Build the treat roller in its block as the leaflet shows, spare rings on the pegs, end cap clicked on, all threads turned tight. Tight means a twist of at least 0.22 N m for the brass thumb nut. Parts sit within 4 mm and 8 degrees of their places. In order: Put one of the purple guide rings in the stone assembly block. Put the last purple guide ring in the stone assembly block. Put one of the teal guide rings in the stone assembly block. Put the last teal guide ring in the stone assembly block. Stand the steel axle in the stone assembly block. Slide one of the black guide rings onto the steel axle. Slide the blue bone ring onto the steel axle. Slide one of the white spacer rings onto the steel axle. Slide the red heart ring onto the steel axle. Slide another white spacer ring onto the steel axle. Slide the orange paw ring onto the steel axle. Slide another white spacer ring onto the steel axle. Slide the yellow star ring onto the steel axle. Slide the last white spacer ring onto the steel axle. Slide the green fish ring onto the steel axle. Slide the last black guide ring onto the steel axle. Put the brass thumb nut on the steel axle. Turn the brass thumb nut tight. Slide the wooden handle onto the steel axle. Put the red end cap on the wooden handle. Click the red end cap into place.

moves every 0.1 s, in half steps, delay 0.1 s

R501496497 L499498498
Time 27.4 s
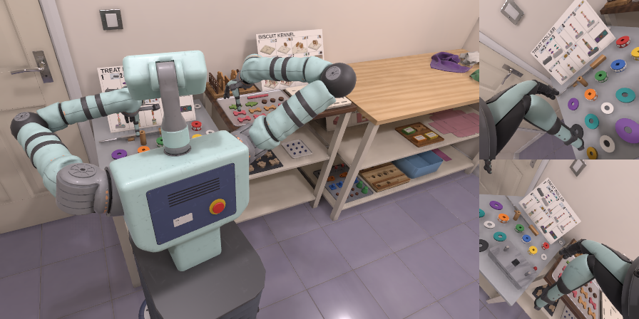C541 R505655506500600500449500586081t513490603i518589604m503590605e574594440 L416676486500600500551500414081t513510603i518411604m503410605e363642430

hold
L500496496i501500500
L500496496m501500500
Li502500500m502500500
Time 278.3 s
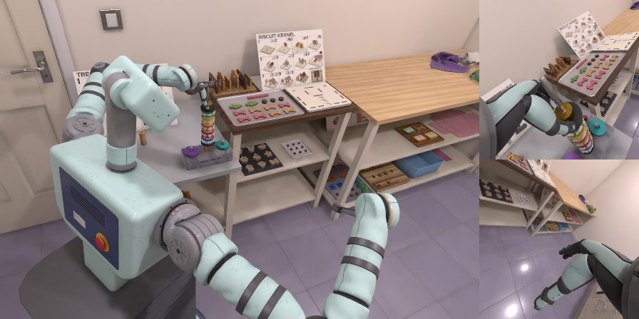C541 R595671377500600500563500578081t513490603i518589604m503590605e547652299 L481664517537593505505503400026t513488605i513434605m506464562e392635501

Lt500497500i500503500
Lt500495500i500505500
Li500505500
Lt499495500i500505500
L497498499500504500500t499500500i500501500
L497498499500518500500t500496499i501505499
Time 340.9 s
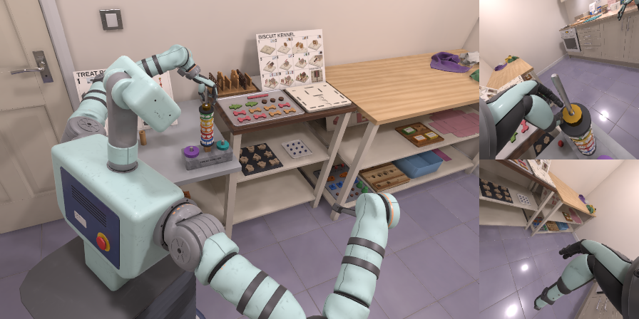C541 R596671377500600500563500578081t513490603i518589604m503590605e546652299 L483664517509593464401503484000t505465599i513443605m506462552e391645501

Lt507536504i500494500m500502506
Lt510537503m499500505
Lt511538501m499499504
Lt511523499i500499500
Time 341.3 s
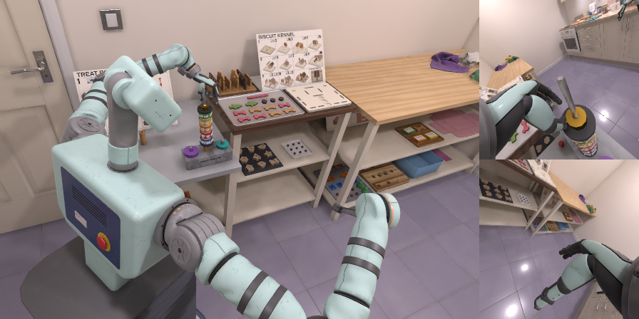C541 R596671378500600500563500578081t513490603i518589604m503590605e546652299 L482664518508593464401503484021t508483603i513435605m506464559e391645501

L496498500502488499500t501494500m500500502
L498500501501472502500t498484501
L497500499501452502500t496484501
L494498497500432500500
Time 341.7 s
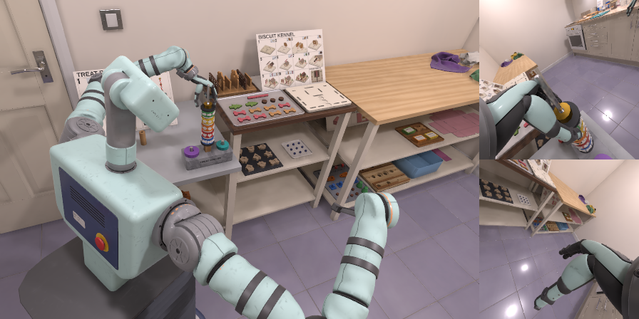C541 R595671377500600500563500578081t513490603i518589604m503590605e547652299 L481665517512593465404502474036t515497604i513434605m505464562e388645501

L491496496500420500500
L493496495502416499500
L496496493502416499500
L497496495499416498500
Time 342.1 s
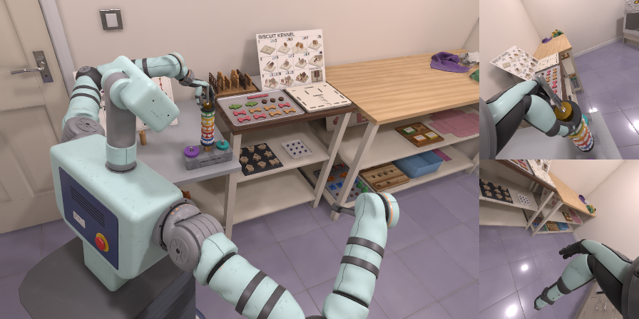C541 R595670377500600500563500578081t513490603i518589604m503590605e547652299 L481665517528593478433502426027t513488604i513434605m505464562e380637499

L498496496501424497500
L498498496502440499500
L498496496500462500500
L497496499500484500500
